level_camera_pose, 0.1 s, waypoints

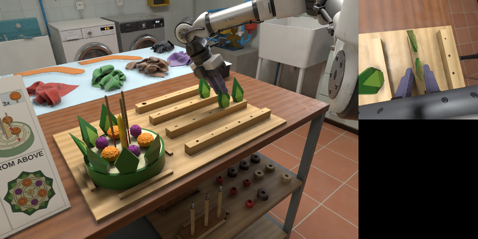R 129 337 782, 49 87 -2, 55 -33 -77, 23. Base. Camera 1273, -2 50 87, 100 3 0
R532584445549587498555467423023 B500500500

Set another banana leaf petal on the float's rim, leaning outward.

R534586445549587498555467423023 B499500500
